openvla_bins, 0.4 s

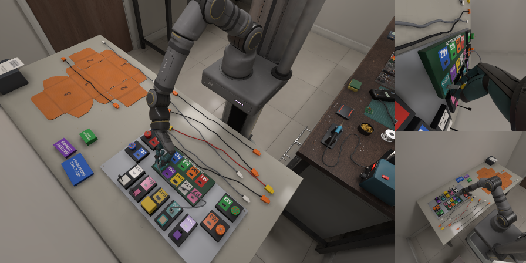R -131 107 710, -46 83 32, 73 56 -39, 3, tips 16 29 104, 13 50 105, 5 38 53. Base. Camera 696, 5 -57 -82

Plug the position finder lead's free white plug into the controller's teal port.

127 130 131 124 134 128 0 128 128 128 128 128 128 128 128 128 128 128 128
